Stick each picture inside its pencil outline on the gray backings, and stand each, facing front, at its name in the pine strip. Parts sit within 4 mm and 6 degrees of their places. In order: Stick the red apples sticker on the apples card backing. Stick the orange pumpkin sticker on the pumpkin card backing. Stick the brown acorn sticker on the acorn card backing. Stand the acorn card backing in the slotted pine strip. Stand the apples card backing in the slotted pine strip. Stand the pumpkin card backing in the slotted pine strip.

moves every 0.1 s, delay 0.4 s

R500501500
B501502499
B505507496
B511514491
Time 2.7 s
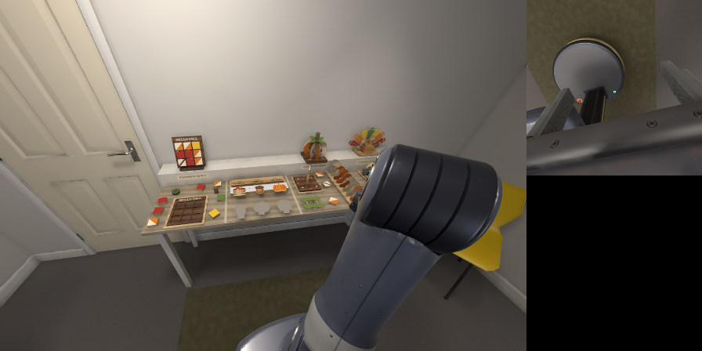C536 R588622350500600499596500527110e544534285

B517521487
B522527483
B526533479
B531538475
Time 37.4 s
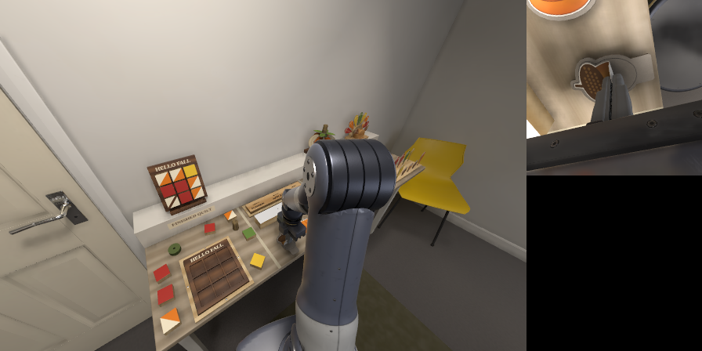C536 R527659353502600499555498417000e530537298

R500502499
R500507499500500500497
R501512499500500500512
R503509497499500499500
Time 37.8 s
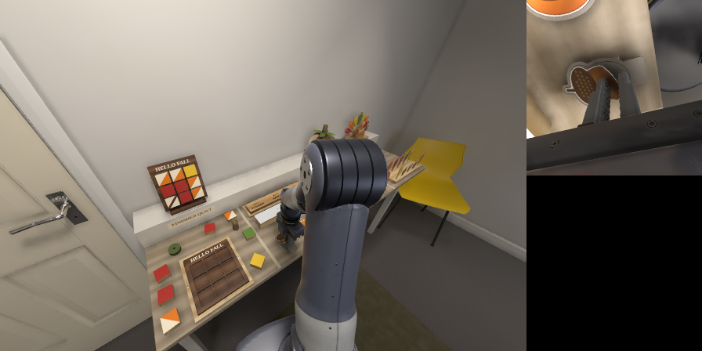C536 R527660353503600497555496417014e529537300

R504507495497500498523
R504503494497500498500
R504503495497500498500
R503503495
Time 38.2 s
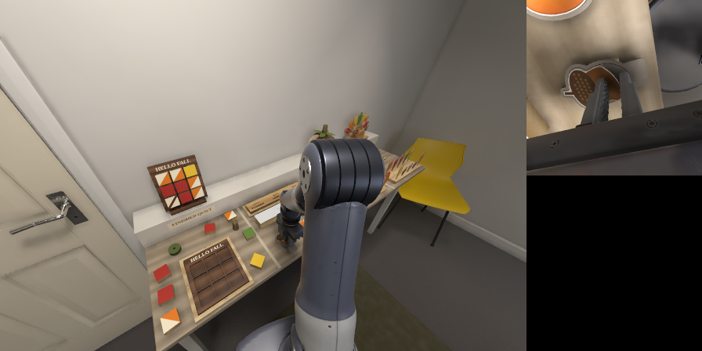C536 R528662353503600497555496417021e529538302

hold
hold
R501500498499500499487
R500498499500500500474
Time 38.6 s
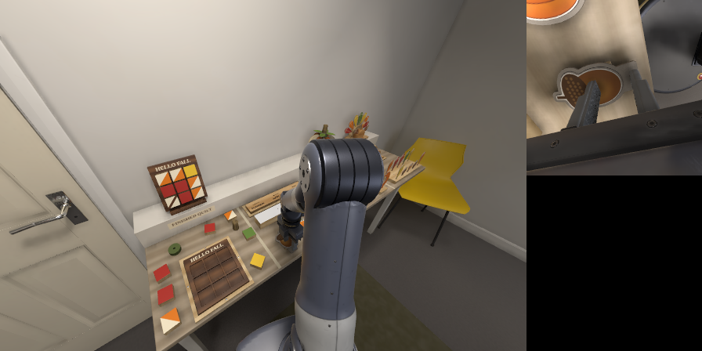C536 R529662351506600494555492417039e529538302

R494499508503499503500
R490503514506498506500
R492507511505499505500
R498508504503500503500
R500506500500500500500
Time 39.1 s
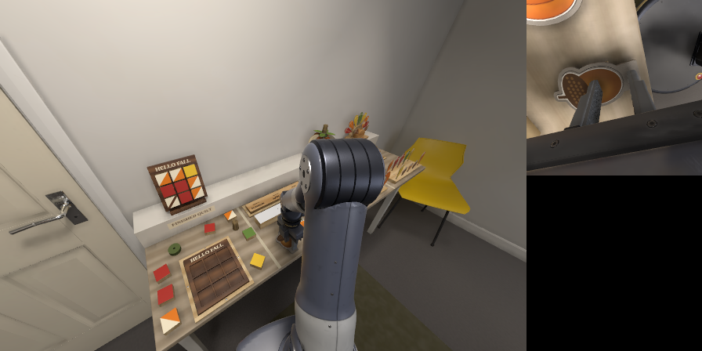C536 R529661350506600494555491417030e529538301

R500504500497500498507
R500493500497499498500
R500481500498497500508
R500481500496492501500
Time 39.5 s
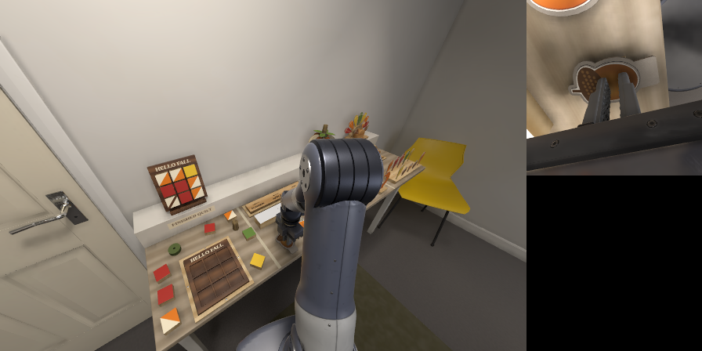C536 R526663355500600500556500417014e529538303

R500491499494486501504
R500498500493484501500
R500500500493484502505
R500501500493483502500
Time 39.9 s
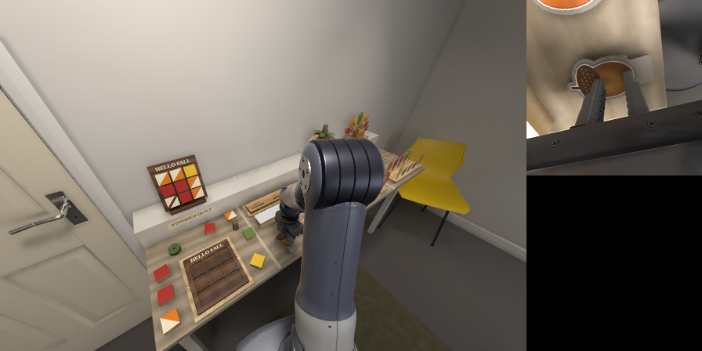C536 R526659355501600497558497419028e529538300

R501501500493483502504
R500501500493484501500
R500501501493484501505
R500501501493484502500
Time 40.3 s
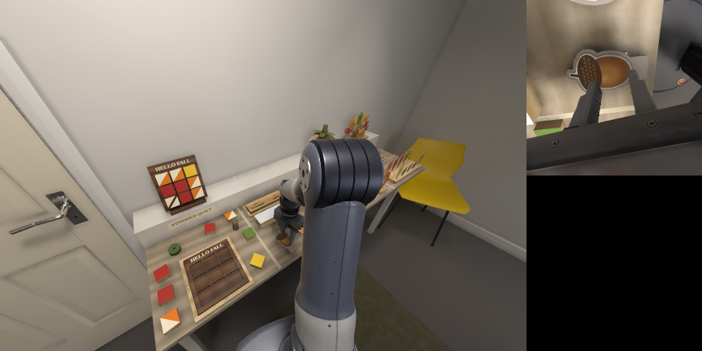C536 R526656355501599487574491434037e529538303

R500501500493484502505
R500501500493483501500
R500501500493483501504
R500501500493484502500
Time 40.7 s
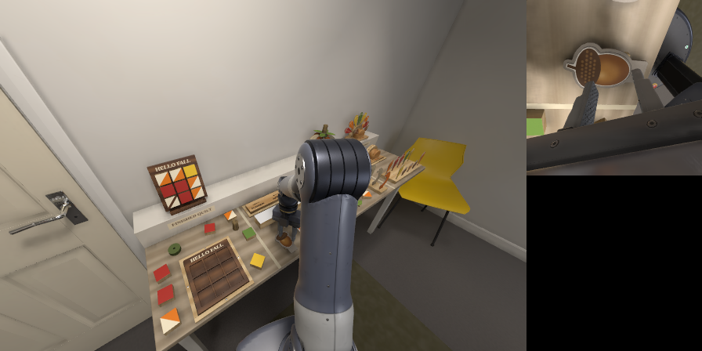C536 R526656355503597477589486456046e528541308

R500501500493484502505
R500501499493484501500
R500501499493484501505
R500501500493484502500
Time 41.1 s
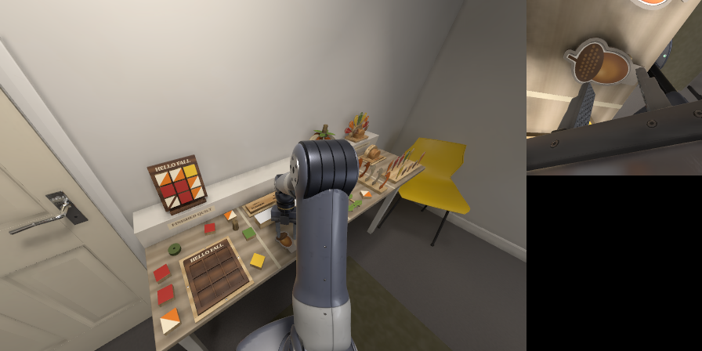C536 R526656355508594468597485481055e527543312

R500501500493483502504
R501501500493484501500
R500500500493484501505
R500501500493484502500
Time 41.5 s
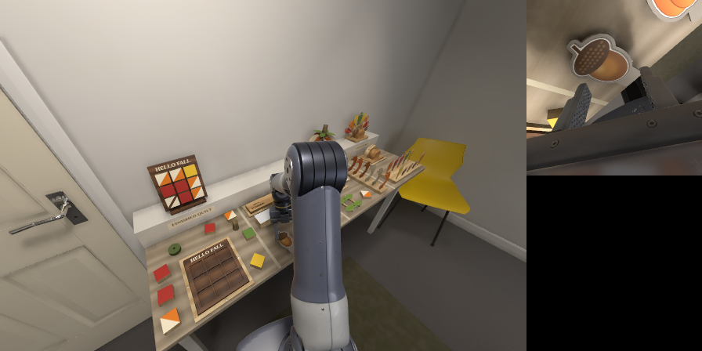C536 R526656355515591461599487507065e525546316

R500501500493484502505
R500501499493483501500
R500501499493484501500
R501500500496491501500
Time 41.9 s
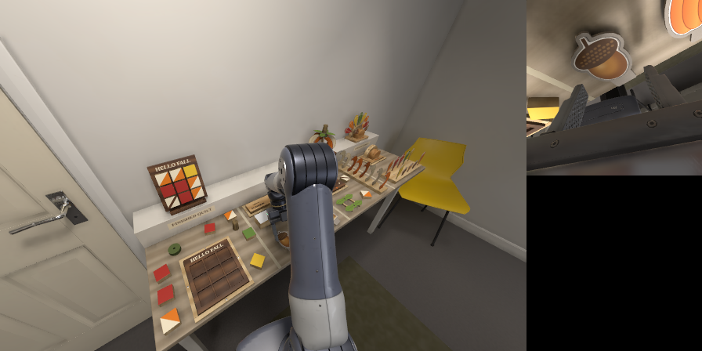C536 R525656355523587456594491532074e523549320

R501500500499497501500
hold
R500501499
R500503499
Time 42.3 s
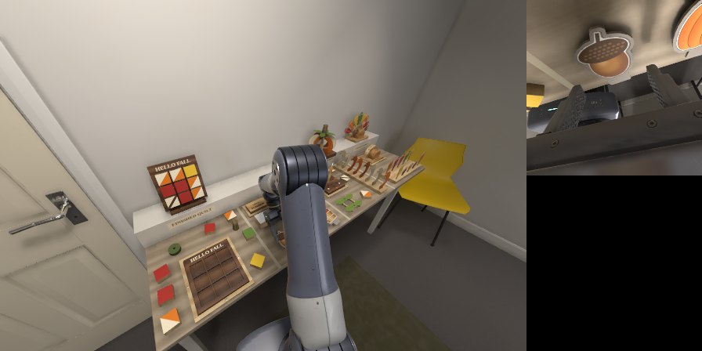C536 R525656355533582453584498555079e520551322

R501510498
R501517497499500500500
R502517497
R502514498
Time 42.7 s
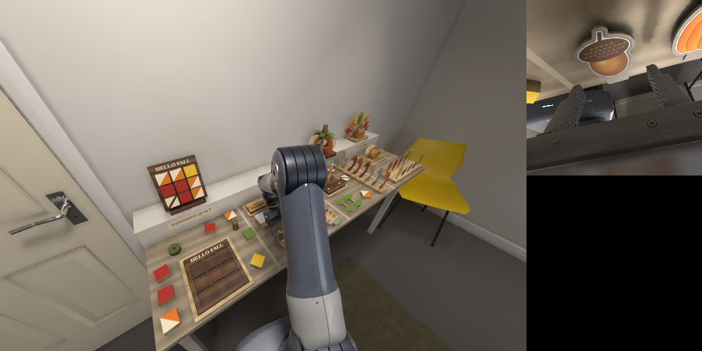C536 R525656356533582453582499557079e519551322

R502510498
R501506498
hold
hold
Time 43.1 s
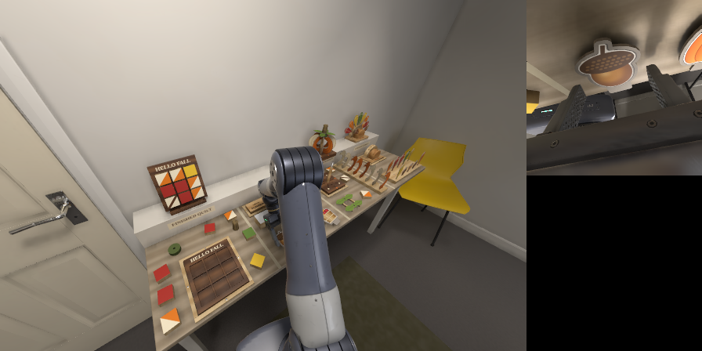C536 R526661355533582453582500557079e519553325

R500501500500500500460
R500501500500500500460
R500501499500500500460
R501500499500500500460
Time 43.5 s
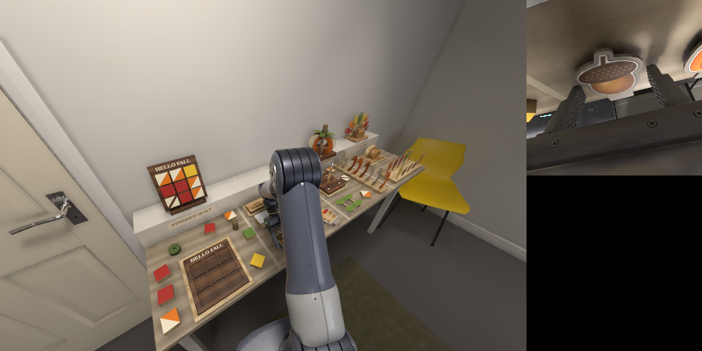C536 R526664354533582453582500557079e519554326

R501500499500500500490
R501501500500500500490
R500499500501500500490
R501489504504500502500
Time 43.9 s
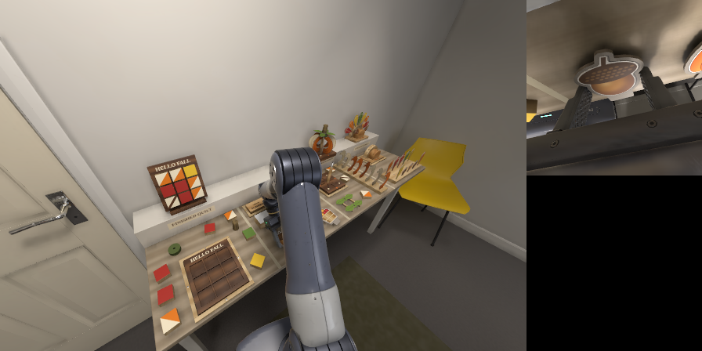C536 R526664354533581452582500557060e519555326

R502478509507501505500
R503474515511501507500
R504474520514501509500
R505477522515501510500
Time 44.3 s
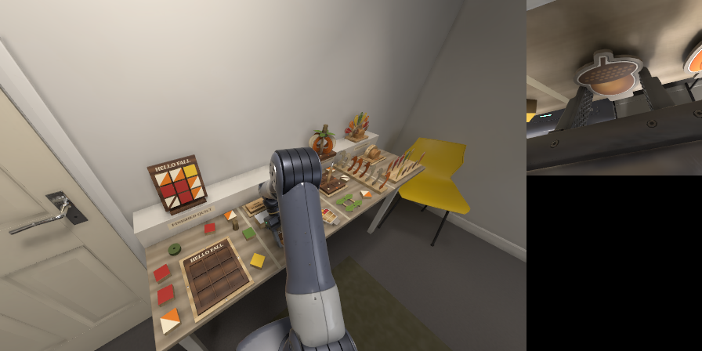C536 R526664354533582453582500557059e519554326

R506481524516501511500
R507487525516501510500
R508489527516500510500
R508492526516500510500
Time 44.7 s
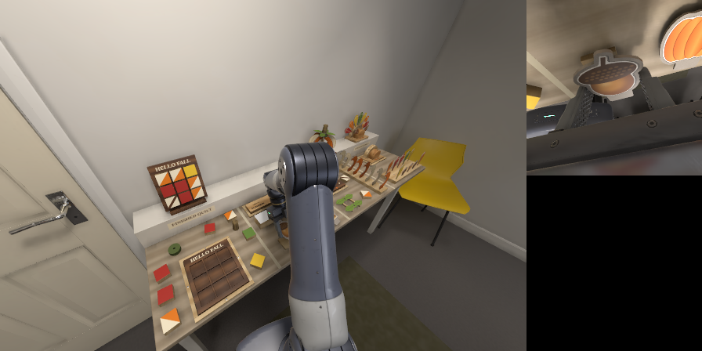C536 R527653361524591466583499556059e523547317

R508493527516500510500
R508493526516500510500
R509494526516500510500
R509495524516500510500
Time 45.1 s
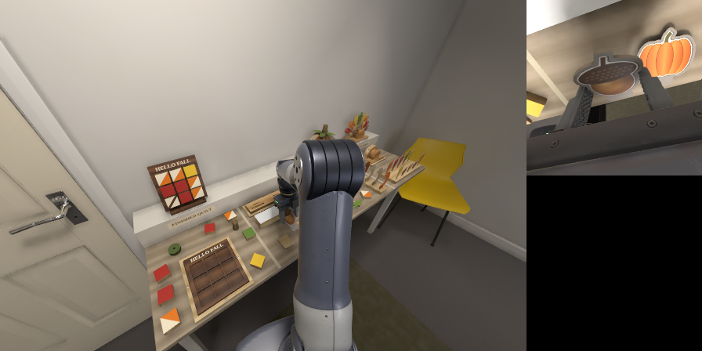C536 R530646372509599487583500555059e529542309

R509495525516500511500
R509495525516500511500
R509495525516500510500
R510496524516500510500
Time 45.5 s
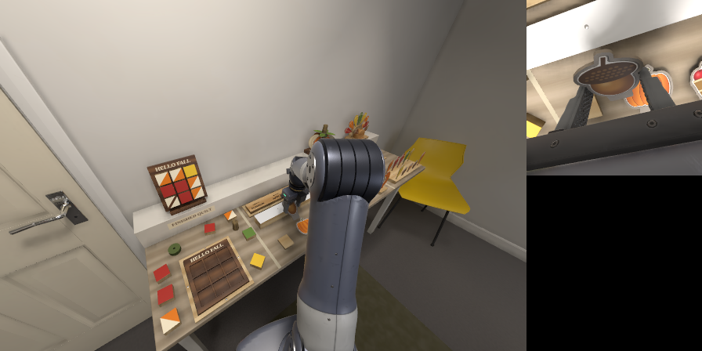C536 R533643384493599511584500555059e533540306

R510497524516500510500
R510497524516500510500
R510497526517500510500
R511499531517500511500
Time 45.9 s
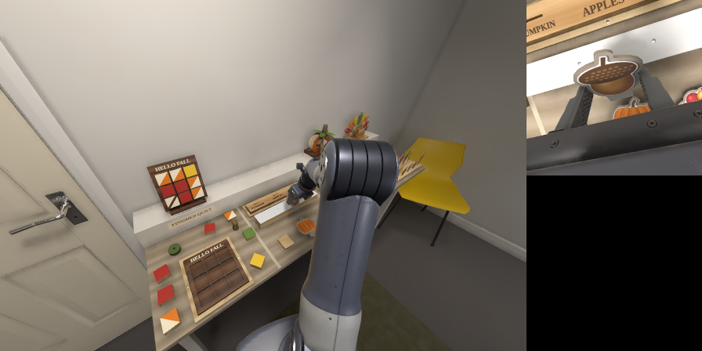C536 R536641395478592534584500555059e538540306

R510500538516500510500
R508502546513500508500
R506503551509500506500
R504505552506500504500
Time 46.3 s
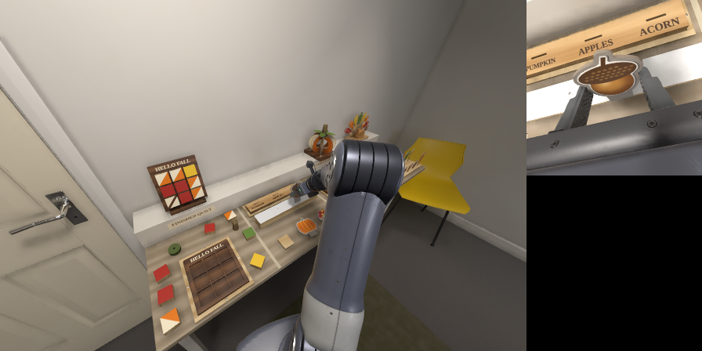C536 R541639406465577554584500555059e544543310

R501507549504500502500
R497512535
R495515520
R496510508
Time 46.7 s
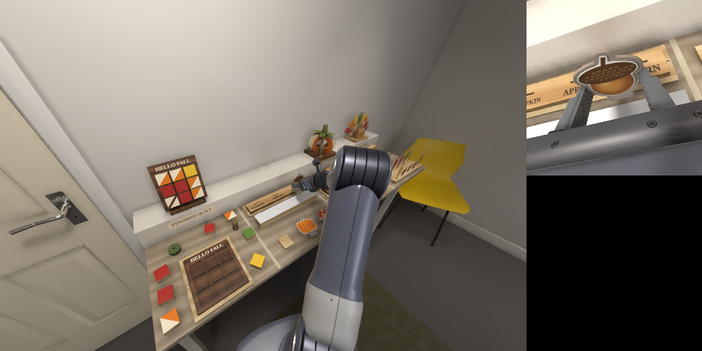C536 R544640425456561566584500555059e550553322

R498504502
hold
hold
hold
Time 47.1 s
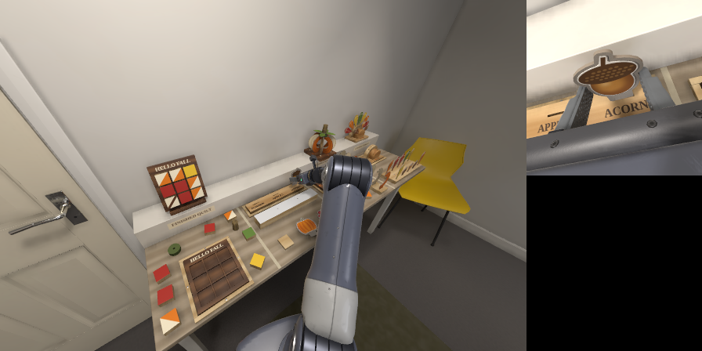C536 R544645441455558568583500555059e551564333

hold
R500499498
hold
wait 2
R501503497
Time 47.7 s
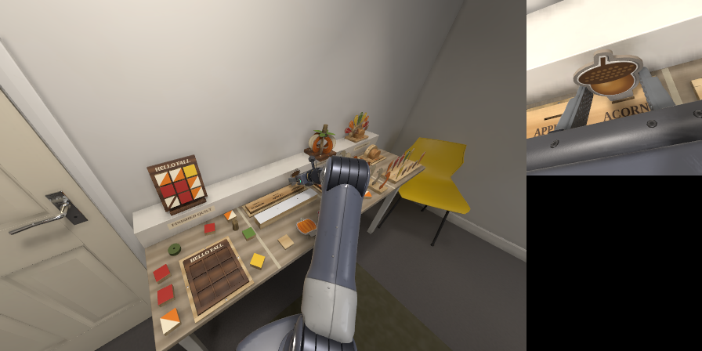C536 R543646441455558568584500555059e551565334

R501505496
R501506498
R499505500
R498503501
R498503501
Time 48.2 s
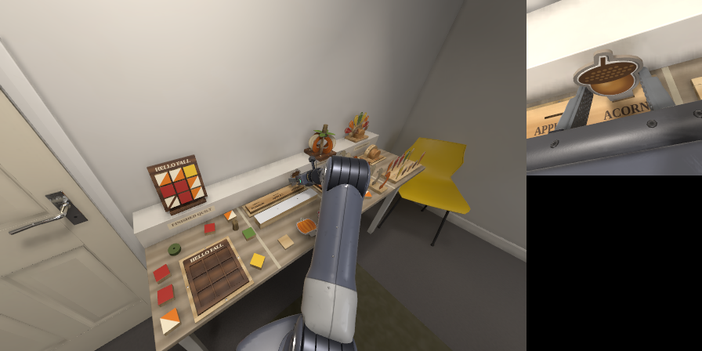C536 R544646441455558568584500555059e551564334

R499503501
R500503500
R500503499
R501505498500501500500
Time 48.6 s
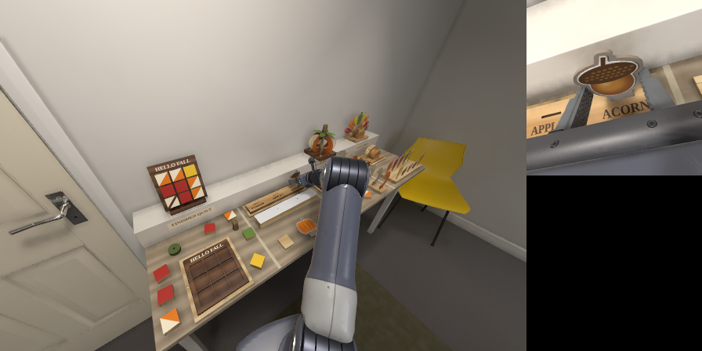C536 R543648441455558568584500555059e551565335

hold
hold
hold
R500504499
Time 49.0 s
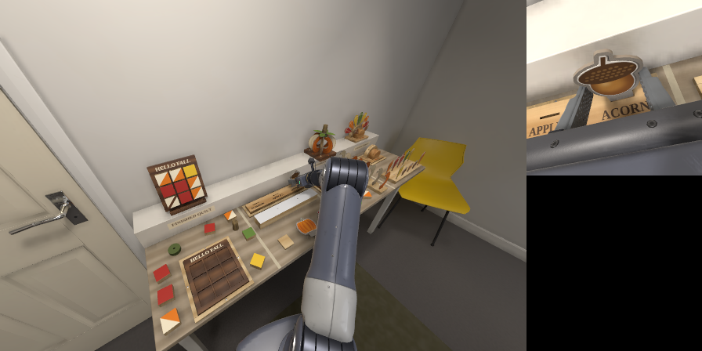C536 R543649441455558568584500555059e551566335

R500508499501499500500
R500507499
R500504499500500500519
hold
hold
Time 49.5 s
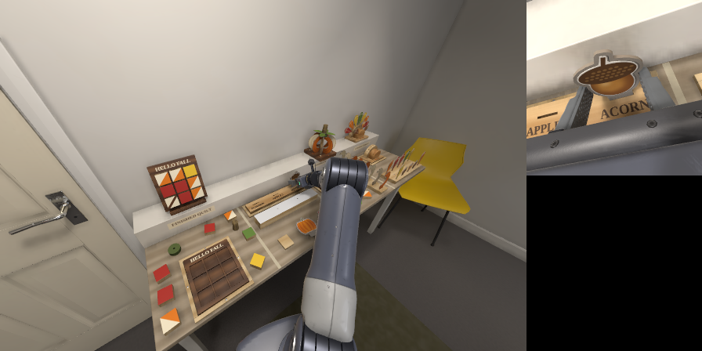C536 R543650441456558569584500554059e551566335

hold
hold
hold
R501499498
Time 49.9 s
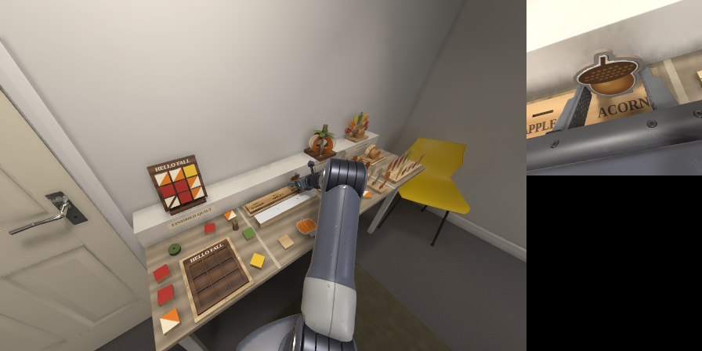C536 R543652441455557568584500555068e552568336

R506494491
R512489481
R519483470499500499500
R522482463497499497503
R520488467492499494500
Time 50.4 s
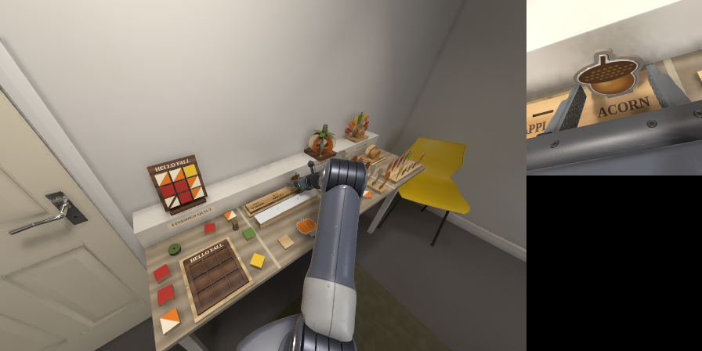C536 R543652441455558568584500555078e552567336

R517496473487498491503
R513502480485498489500
R511504483485499488503
R508506485485499489500
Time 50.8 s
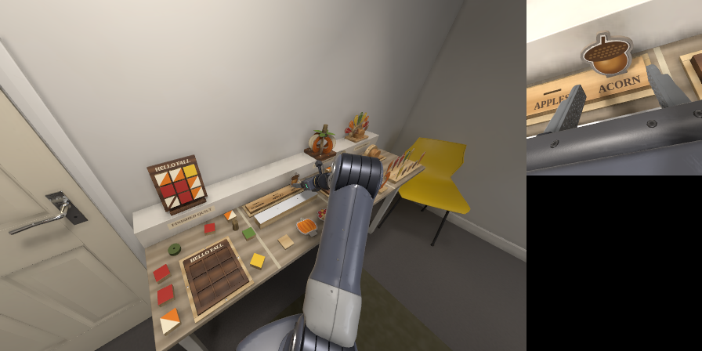C536 R551646430456560567584499555081e554559328

R508505486486499489500
R509506486485498488500
R510506486485498488505
R509507486485499489500
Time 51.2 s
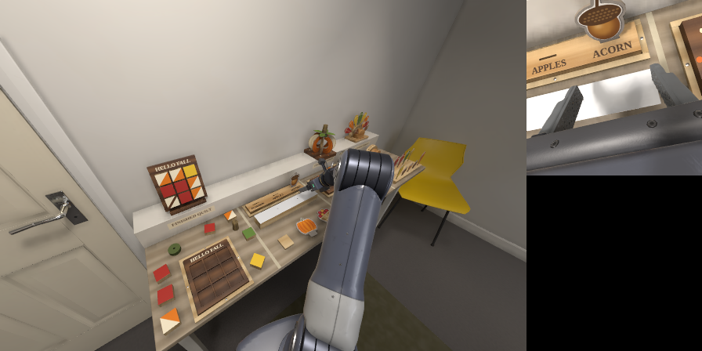C536 R557645420466578552582498557087e553554323

R508506485485499489500
R509505485485498488500
R509505486485498488505
R509506486485499489500
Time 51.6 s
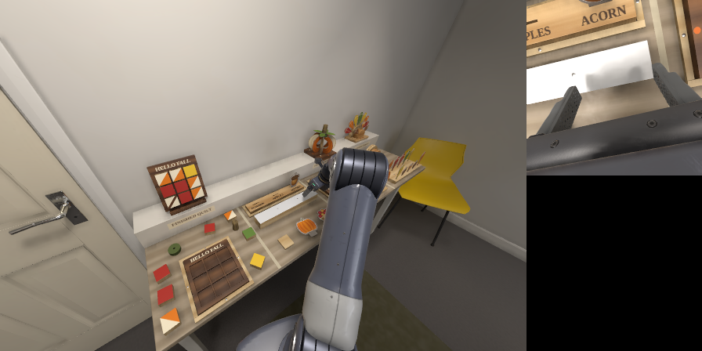C536 R561647414479592533580497560092e550554324

R509506485486499489503
R509506485485498489500
R508506485485498489500
R508506486485499489500
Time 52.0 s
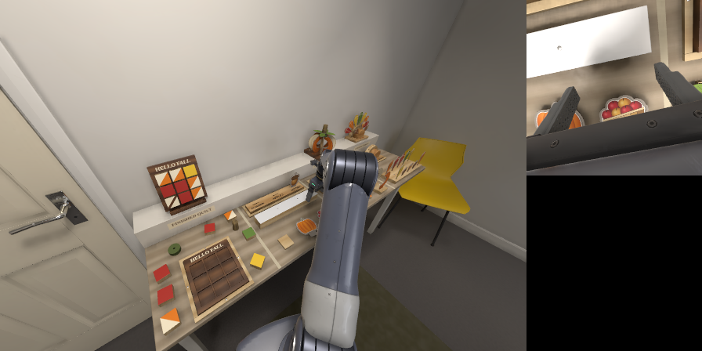C536 R565649408496599511578496562097e548557327

R509506485485499488505
R509506485485498488500
R509506486486498489503
R509506485485499489500
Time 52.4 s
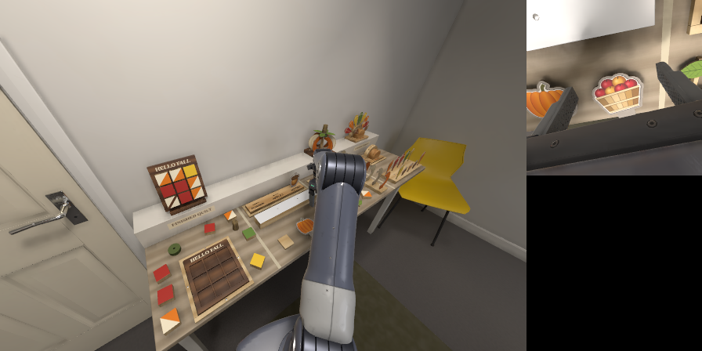C536 R569652402512599489576498565100e546561332

R508505486486499489500
R505503492492499493500
hold
hold
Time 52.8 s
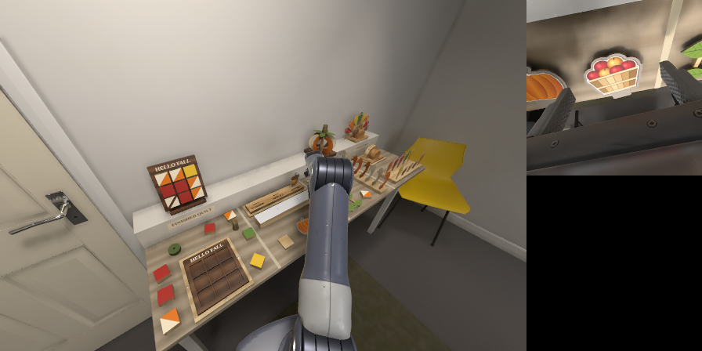C536 R573654396529590469574499567108e544567338

hold
R502510495499500500500
R504519492499501500500
R504520493
